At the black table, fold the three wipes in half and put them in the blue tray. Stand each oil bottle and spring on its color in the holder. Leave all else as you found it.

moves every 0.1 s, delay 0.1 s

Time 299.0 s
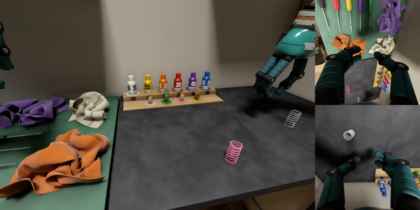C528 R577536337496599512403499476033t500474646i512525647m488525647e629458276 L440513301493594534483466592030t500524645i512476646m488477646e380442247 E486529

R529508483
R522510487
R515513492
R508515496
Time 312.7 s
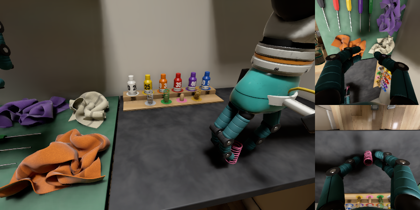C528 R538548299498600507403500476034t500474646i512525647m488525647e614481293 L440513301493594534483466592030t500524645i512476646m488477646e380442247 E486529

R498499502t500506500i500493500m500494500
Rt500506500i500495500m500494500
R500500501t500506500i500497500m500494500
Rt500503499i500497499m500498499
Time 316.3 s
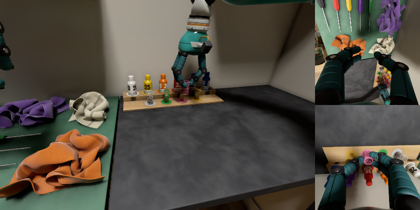C528 R524538359493600503403494476012t500484645i512513646m488515646e585479309 L440513301493594534483466592030t500524645i512476646m488477646e380442247 E486529

R498502509
R499502507
hold
hold
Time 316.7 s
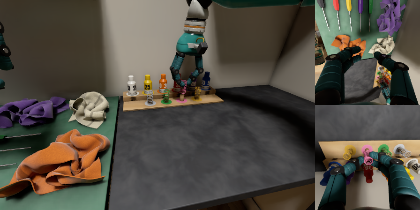C528 R524539364493600503403494476012t500484645i512513646m488515646e582480310 L440513301493594534483466592030t500524645i512476646m488477646e380442247 E486529

hold
R500501501
R499502503
R499503502
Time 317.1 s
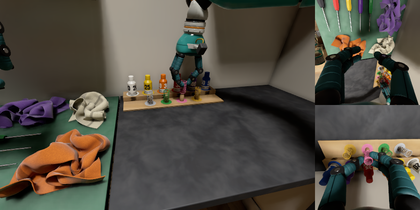C528 R524540364493600503403494476012t500484645i512513646m488515646e582480310 L440513301493594534483466592030t500524645i512476646m488477646e380442247 E486529

R500503501
hold
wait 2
R500500499
R500500498
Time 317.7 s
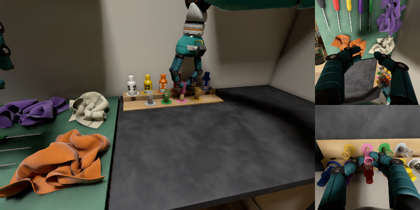C528 R523540365493600503403494476012t500484645i512513646m488515646e581481310 L440513301493594534483466592030t500524645i512476646m488477646e380442247 E486529

R500500498
R500500498
R500501498
R500502499
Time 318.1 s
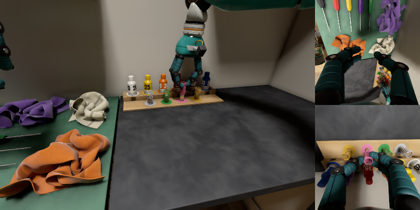C528 R523541364493600503403494476012t500484645i512513646m488515646e581481310 L440513301493594534483466592030t500524645i512476646m488477646e380442247 E486529

R500504500
R500505500
R500506500
R500506501
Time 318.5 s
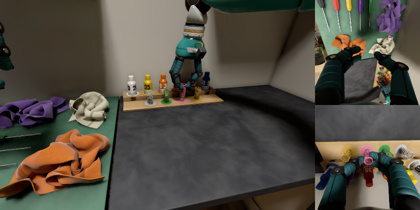C528 R523542364493600503403494476012t500484645i512513646m488515646e582481310 L440513301493594534483466592030t500524645i512476646m488477646e380442247 E486529

R500506500
R500506500
R500506500m500496499
R500505500
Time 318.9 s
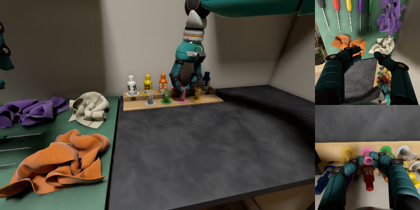C528 R523545364493600503403494476012t500484645i512513646m488515646e581483310 L440513301493594534483466592030t500524645i512476646m488477646e380442247 E486529

R500504500
R500503500
Rt500505498i500495498m500497499
Rt500503499i500496499
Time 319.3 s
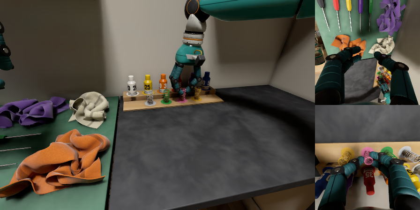C528 R524547364493600503403494476012t500485645i512513646m488515646e581484310 L440513301493594534483466592030t500524645i512476646m488477646e380442247 E486529

Rm500498500
hold
Rt500503499i500497499
Rt500501500i500499500m500499500
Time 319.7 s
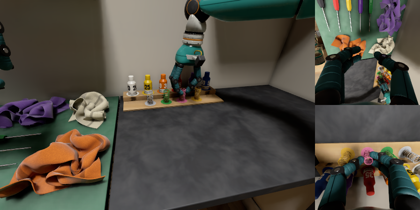C528 R524547364493600503403494476013t500484645i512513646m488516647e581484310 L440513301493594534483466592030t500524645i512476646m488477646e380442247 E486529

R500501500t500499500i500501500m500500499
Rt500498500i500502500m500502500
Rt500497500i500503500m500504500
Rt500497500i500503500
Ri500504500m500502500
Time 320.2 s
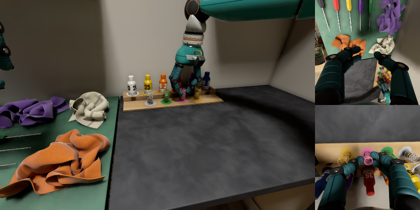C528 R524547364493600503403494476016t500482645i512514646m488517646e581484310 L440513301493594534483466592030t500524645i512476646m488477646e380442247 E486529

hold
Rt500499500i500503500
hold
hold
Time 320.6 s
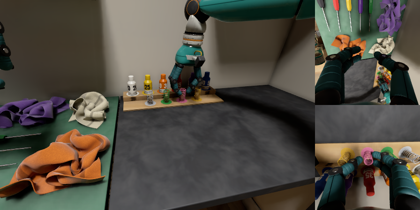C528 R524547364493600503403494476023t500479646i512519646m488519647e581484310 L440513301493594534483466592030t500524645i512476646m488477646e380442247 E486529

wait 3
R500499500
R500495500
R500491499
R499488499
R499487499e502490502
